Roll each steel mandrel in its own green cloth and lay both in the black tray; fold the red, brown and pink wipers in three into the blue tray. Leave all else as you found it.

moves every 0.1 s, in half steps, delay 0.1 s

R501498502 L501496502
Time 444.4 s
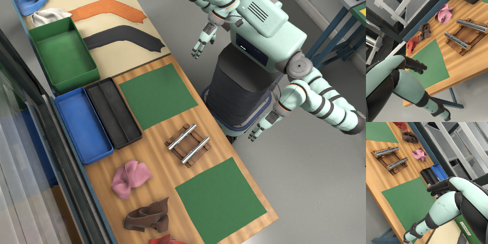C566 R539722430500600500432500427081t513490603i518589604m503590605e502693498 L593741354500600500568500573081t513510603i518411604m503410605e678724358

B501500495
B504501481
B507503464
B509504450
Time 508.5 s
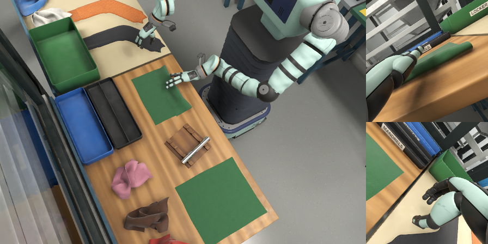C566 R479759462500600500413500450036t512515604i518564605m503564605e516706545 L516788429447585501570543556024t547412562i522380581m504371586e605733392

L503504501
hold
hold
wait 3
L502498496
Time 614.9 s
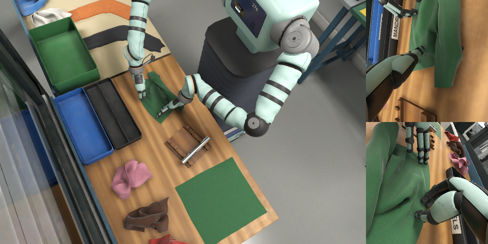C566 R476780409500600500517500401016t514525605i518554605m504553605e483699493 L517780384526592471597475508026t547413563i523378580m503370584e583718349

R493504497t498499500 L491502493m501502503
R493502497m499501500 L491502493i500502502m501501501
R493504497 L491502493m501502502
R493504497t498499500 L491504493
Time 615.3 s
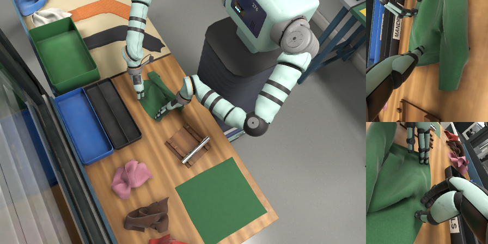C566 R474780408500600500517500401016t513525605i518554605m503554605e483700492 L515781382525592471597476507025t547413563i522379581m503371586e582718349

R493504497i500500501m500501501 L493504492
R492504498t497500500 L492504491
R492504498 L492504491m501500500
R493504497 L493504492m501500499
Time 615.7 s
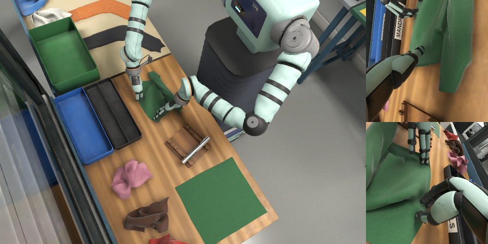C566 R473780407500600500517500401016t512525604i518553605m503554605e484701491 L513780381524593471597477507025t547413563i522380582m503372587e581717349

R493504497i500501500 L493504492m501500499
R495504499 L494504494m501500499
R495504499i500502500m501501501 L497504495i500500501m501500498
Rt499500500 Lm501500498
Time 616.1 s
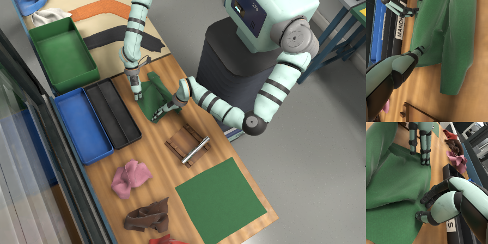C566 R472780407500600500517500401016t512525605i518552605m503553605e484702490 L512780380524592471597477507025t547413563i522380582m503372587e581717350

Lm501500498
Li500501501m501500497
Ri500502501 Lm501499496
Rt499501500 Lm501499496
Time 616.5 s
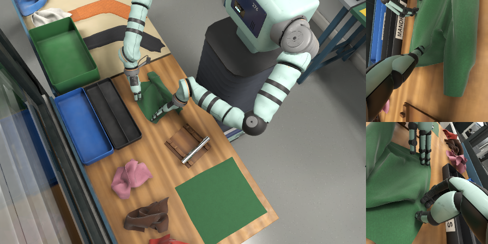C566 R472780406500600500517500401016t512525605i518553605m504553605e484702490 L512781380525592471597476507025t547413563i522379582m504371585e580717350

Rm499502501 Li501500500m501500499
Rt500501500i500502500 Lm500501502
Lm499502503
Li501503502m499501503
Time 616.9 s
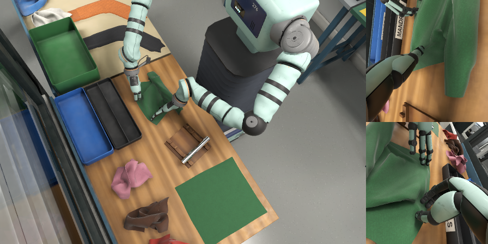C566 R472780406500600500517500401016t512525605i518554605m503553605e484702490 L512781380525592471597476507026t547413563i522379581m505371584e580717350

Li501503502m499502504
Li501501499m500501503
Rt500500499 Li501500498m500501501
Li501500498
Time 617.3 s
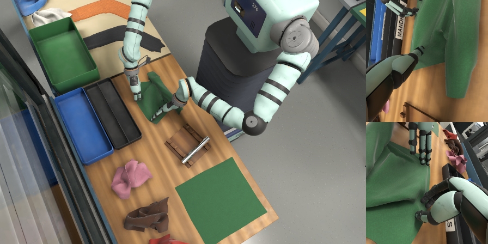C566 R472780406500600500517500401016t512525605i518554605m503553605e484702490 L511781380525592471597476507025t547413563i522380582m503371585e580717350

Rm500502500 Li501500498
Ri500501500 Li501500498m501504504
Rt500501500i500499500m500500501 Li501500497m501500500
Rt501507499i500495499m500497500 Li502498496
Rt502514496i499490497m500495498 Li501498495m502499498
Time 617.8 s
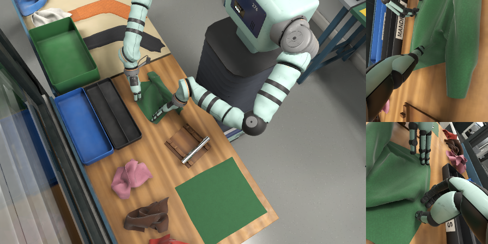C566 R472780406500600500517500401016t513525604i518554605m503553605e484702490 L511780380525592471597476507025t547413563i522379582m503372587e580717350

Rt502515495i499490497m500494498 Li501500497m502500499
Rt500507498i500495499m500497500 Li499500501m502504503
Rt500500501i500500501m500499501 Li499499500m502502501
Rt500498501i500501501 Lm502504503
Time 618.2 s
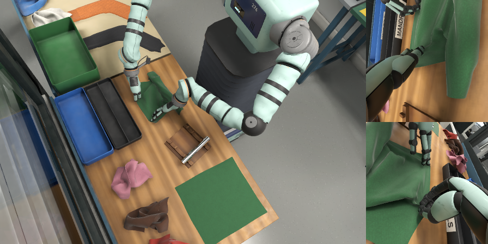C566 R471781406500600500517500401000t514535602i517546603m503549604e484702490 L511781380525592471597476508027t547413563i523378578m503370585e580717350

Rt499497502 Li499502503m502502500
Rt499497502 Lm502505503
Rt500497501i501502501 Lm502503501
Rm500499501 Li500501502
hold
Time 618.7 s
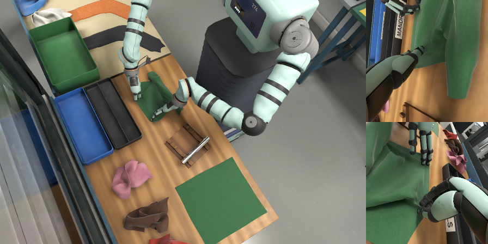C566 R471780406500600500517500401002t513533603i518547604m503549604e484702490 L511781380525592471597476508026t547413563i522379580m504371583e580717350

Rt499497501 Li500502503m501502502
hold
R501500502m500500501 L502498499i501502502m500502503
R502494503t500496501i500503501m500503501 L502490499i501502503
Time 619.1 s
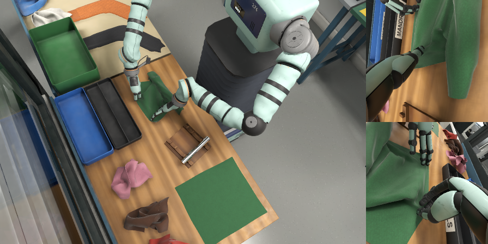C566 R471780406500600500517500401004t513531604i518548605m503548605e484702490 L512781380525592471597476508026t547413563i522378580m505371583e580717350

R502484503t500495501i500505501m500505501 L502476499m500502504
R501472502t500492500i500508500m500508500 L501462502i500501501m499501503
R500464504t500497500i500504500m500504500 L502454503i500499498m499500500
R501462506t500495500i500505500m500505500 L504456502i500499498m499499499
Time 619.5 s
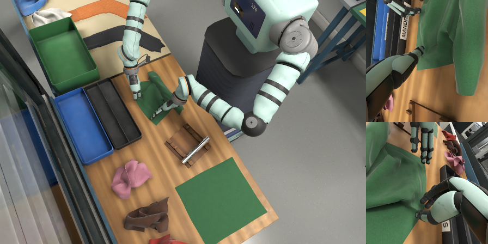C566 R471777406500600500517500401017t513525604i518554605m503554605e483700491 L511775380526592471596475508024t547413563i523381583m504372587e580715348

R500464507 L504464502500498500500i500499499
R495470512500504500500 L506474506504494502500
R494472517500508500500 L507480512507490508500
R491472524500514500500 L513484518510486513500
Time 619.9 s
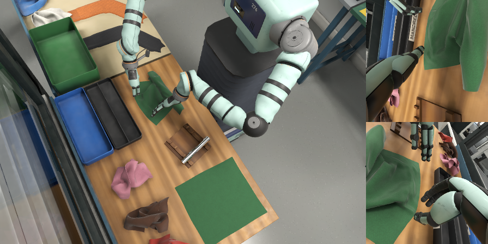C566 R470770408500600500514500401024t513521605i518558605m503558606e481694494 L512769381526593474597476510025t547413563i523379581m504371585e580712347

R490474529500518500500 L517486525512482516500
R488476535500520500500e491456524 L519486528511480519500
R485478537500524500500e492452518 L521488532513478522500
R485480537502526499500e495452515 L520490534514478524500
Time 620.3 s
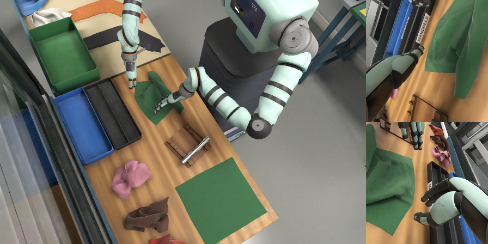C566 R467765415500600500500500400024t513521605i518558605m503558606e479686500 L515766386516598485597488522025t547413563i523379581m504371585e584714346

R485482537502526499500 L519492535513478525500
R486484536500526500500 L517494536511478526500
R489486537500524500500 L514496536510480524500
R492488533502522499500 L511498535509482523500
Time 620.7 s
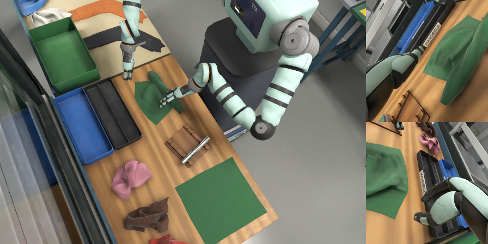C566 R463762423500600500481500402024t513521605i518558605m503558606e478675503 L518765394498600496593503538025t547413563i523379581m504371586e590721348

R492490530502522499500 L506502538506484522500e508534525
R492492530500522500500 L499508542506484522500
R492494530500522500500 L496516549504484523500
R492494530500522500500 L495522554504484526500
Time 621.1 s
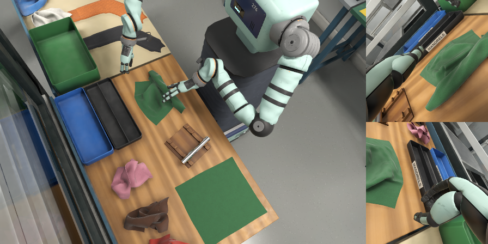C566 R461760430500600500465500407024t513521605i518558605m503558606e478674510 L518766403482598500585516550025t547413563i523379581m504371586e593730354

R494492529500522500500 L493526558504486526500
R494492529500522500500 L490532557504486526500e491538556
R494494529500522500500 L487534557503486524500e487534557
R496494528500522500500 L489534556500488523500e488530558
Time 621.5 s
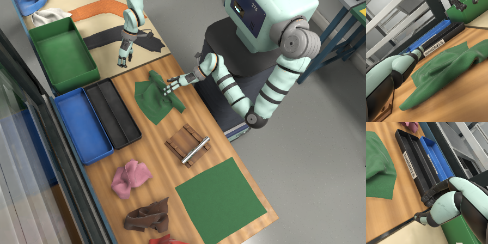C566 R459759436500600500449500414024t513521605i518558605m503558606e478676518 L515773415463593500575530560025t547413563i523379581m504371586e593740367

R499494526500522500500 L490534550501490521500
R499494522500522500500 L492530542500494516500
R500496519501522502500 L496528533498496513500
R502496515501520502500 L498524520500496507500
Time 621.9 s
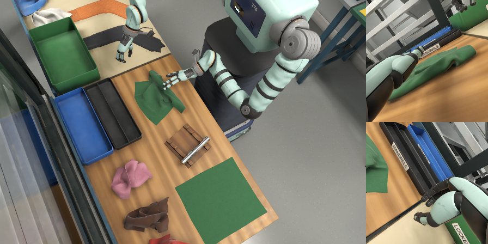C566 R458758442500600500435500424024t513521605i518558605m503558606e479677523 L512780426451587496566539564025t547413563i523379581m504371586e591746379

R502498515500520500500t500498500i500501500m500501500 L500518512500498504500
R504498514500520500500 L503514505
R504496511500522500500t500497500i500503500m500503500 L504512500
R505498509500522500500t500497500i500504500m500504500 L504512500
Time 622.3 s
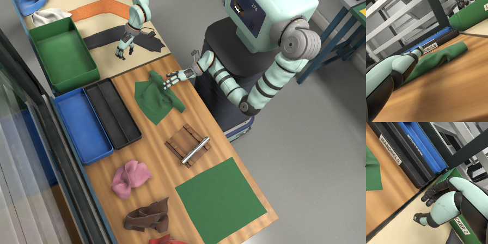C566 R458758445500600500424500435026t513520605i518559605m503559606e480679526 L512785428448586495563542565025t547413563i523379581m504371586e591748383

R505498509500520500500t500497500e499500494 L504510500
R504496507501516502500t500496500i500504500m500504500 L502506499
R505496504501514502500 L502504499
R507498503502512499500t500496500i500503500m500503500 L503502501
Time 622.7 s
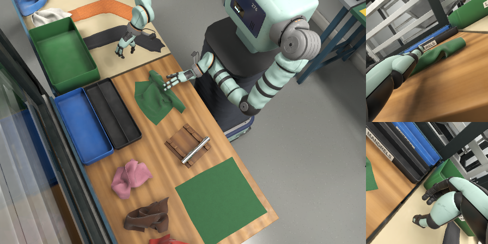C566 R459758447500600500416500446035t512516605i518563605m503563606e480679525 L512787428448586496563542565025t547413563i523379581m504371586e591748384

hold
R503496501500502500500
L502498499
hold
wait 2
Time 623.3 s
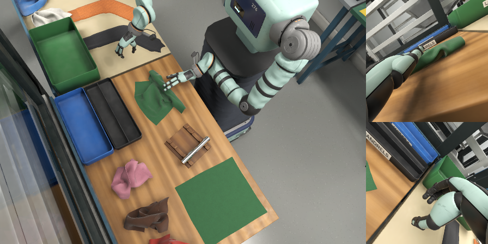C566 R459758447500600500413500450040t512513605i518565605m503566606e480679525 L512788428449586496563541565025t547413563i523379581m504371586e591748384

L502500499
L502504499
L503504501
L502504499
L500504496
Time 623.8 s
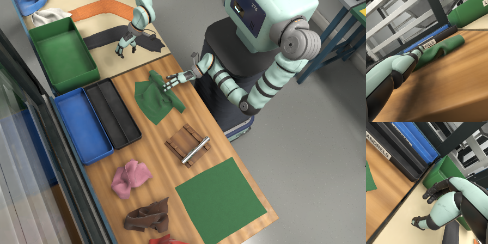C566 R459758447500600500413500450040t512513605i518565605m503566606e480679525 L512789428449586496563542565025t547413563i523379581m504371586e591748384

L497504495
L491506493
L488506491m499502503
L487504489
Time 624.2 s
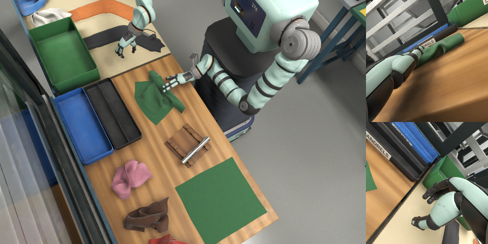C566 R459758447500600500413500450040t512513605i518565605m503566606e480679525 L511790427448585495563542565027t547413563i523379581m504369583e590748384

L484502489i499501501m499504505
L484504489m499504505
L484504489i499501501
L484504489m499505506
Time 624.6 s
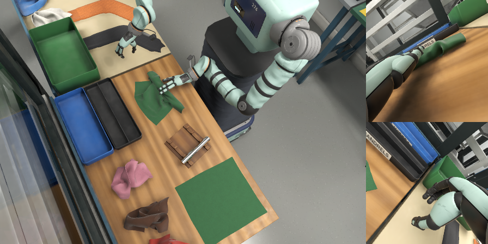C566 R459758447500600500413500450040t512513605i518565605m503566606e480679525 L507790425448585495563543565027t547413563i522379581m504368582e588747383

L484504489m498506507
L484504489m499507507
L484504489i501500500m499507507
L484506489
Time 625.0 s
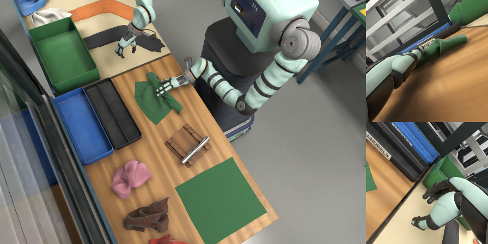C566 R459758447500600500413500450040t512513605i518565605m503566606e480679525 L504791422448585495563543565025t547413563i522380582m503371585e586746382

L484504489
L484504489m500503504
L484506489
L484504489
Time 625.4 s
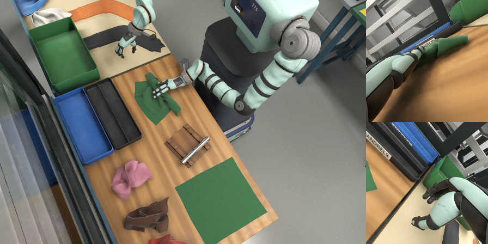C566 R459758447500600500413500450040t512513605i518565605m503566606e480679525 L500791420448585495563543565024t547413563i523380582m503373587e584745382

L484504489
R502498499 L484504489m500504505
L484504489
L486504488m500502503
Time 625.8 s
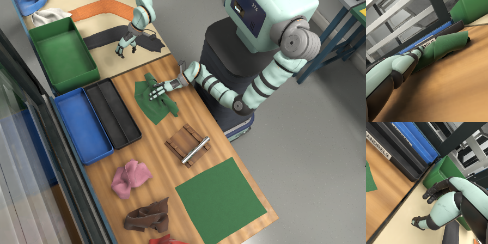C566 R459758447500600500413500450040t512513605i518565605m503566606e480679525 L496791417448585495563542565024t547413562i523380582m503373588e582743381

L486504488m500502503
L485504490t499500501m500500499
L488504491m500500499
L491504493
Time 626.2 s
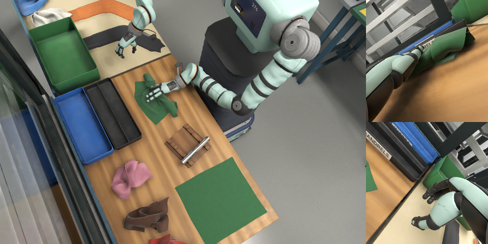C566 R459758447500600500413500450040t512513605i518565605m503566606e480679525 L493791414448585495563542565023t547413562i523380582m503375590e580742380

L494504494m500498498
hold
Lm500498498
hold
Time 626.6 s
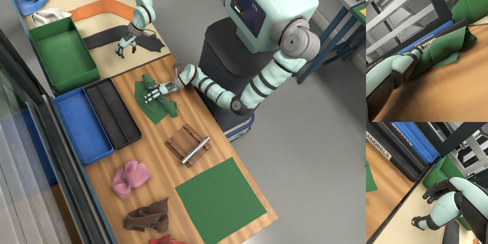C566 R459758447500600500413500450040t512513605i518565605m503566606e480679525 L491791413448585496563542565023t547412561i523380582m503373587e579741380

Lt500501502
L502498499500500500500m500499499
L502494499
L500492500498498501500t499501502
L504488502
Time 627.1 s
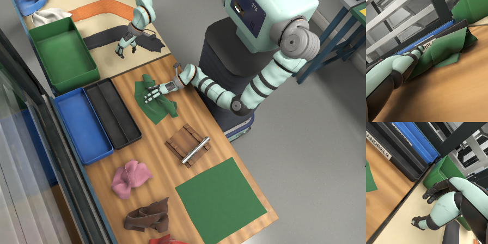C566 R459759447500600500413500450040t512513605i518565605m503566606e480679525 L491791413448585496563542565025t547413563i523380582m503371586e579741380

L508480505498498501500
L517478509t500499499
L524482513
L527486519t500499499
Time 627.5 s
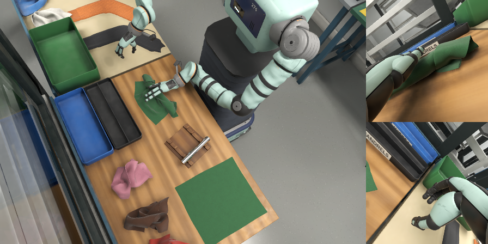C566 R459758447500600500413500450040t512513605i518565605m503566606e480679525 L493788414448585494562543566025t546413564i523380582m503371586e581742380

L531490521e514508503
L531494521t501500500
L531496521
L526498517
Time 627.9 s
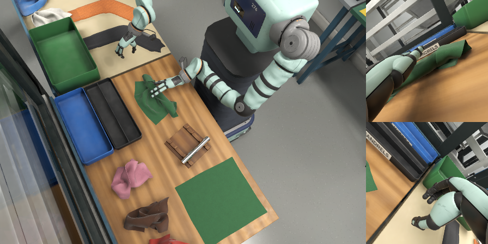C566 R459758447500600500413500450040t512513605i518565605m503566606e480679525 L499786419448585494562543566025t547413563i523380582m503371586e585745381

L519500512
L513506506t499499500
L508508502
L504506500
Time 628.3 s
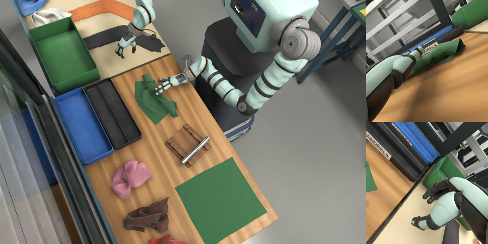C566 R459758447500600500413500450040t512513605i518565605m503566606e480679525 L503787422448585494562543566025t547413563i523380582m503371586e588747383

hold
hold
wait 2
L502500499
L502504499
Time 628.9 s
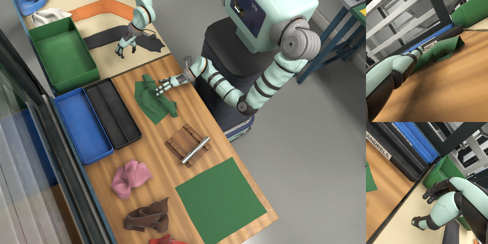C566 R459759447500600500413500450040t512513605i518565605m503566606e480679525 L504788422448585494562543566025t546413562i523380582m503371586e588747383

L503504501
L500504500
L498506497
L495506496
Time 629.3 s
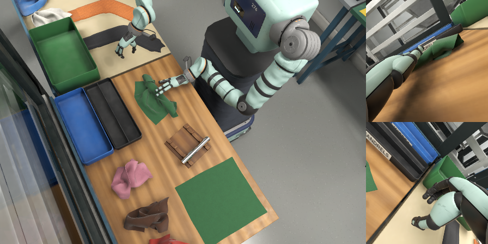C566 R459759447500600500413500450040t512513605i518565605m503566606e480679525 L503789422448585494562543566025t546413562i523380582m504370585e588747383

L491506493m500502502
L488504491i499500500m500503504
L485504490m499504505
L484504489i499501501
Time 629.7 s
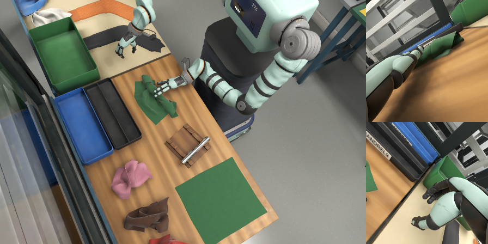C566 R459758447500600500413500450040t512513605i518565605m503566606e480679525 L501790420447585493562544565026t546413562i523379581m504369582e586746383

L486504488m499505506
L484504489m499506507
L484504489m499506507
L484504489m499506507
